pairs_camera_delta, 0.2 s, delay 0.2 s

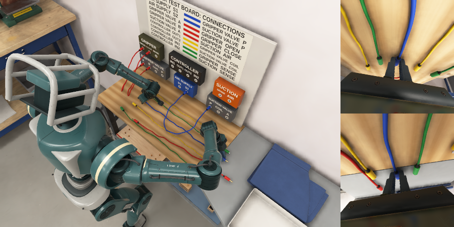R 265 223 1185, 41 75 52, 59 -65 47, 13. L -156 -84 1416, -32 22 92, -75 54 -39, 13. Base. Camera 1105, -1 -59 -81

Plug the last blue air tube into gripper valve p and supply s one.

R: position x=-2 y=-6 z=-10 rotation rx=+0.0 ry=-0.3 rz=-0.4 grip=-12 | L: position x=-1 y=-6 z=-10 rotation rx=+0.0 ry=+0.3 rz=+0.4 grip=-12 | base forward=+0 left=+0 turn_left=+0.0
